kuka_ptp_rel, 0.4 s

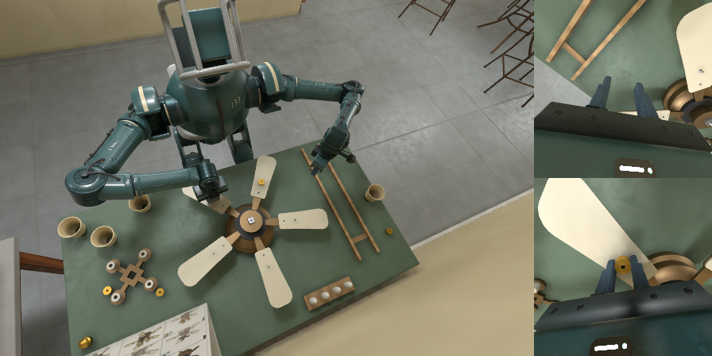R joints 108 35 -109 127 -83 75 -96, 329 -103 113, 0 0 -100, -8 100 0, 25. L joints 91 70 -74 119 98 -104 -95, 375 303 196, 0 0 -100, 57 -82 0, 40. Torso joints 324. Base. Camera 681 -127 1024, -36 25 -90, 37 92 11

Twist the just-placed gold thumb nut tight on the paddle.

R: PTP_REL {A1 1.26, A2 -0.53, A3 -1.72, A4 0.00, A5 0.28, A6 -1.48, A7 49.52}
R: GRIP(0.1)
L: PTP_REL {A1 -0.09, A2 0.01, A3 -0.07, A4 0.03, A5 -0.10, A6 0.11, A7 -0.01}
SET_torso({t1 0.8})
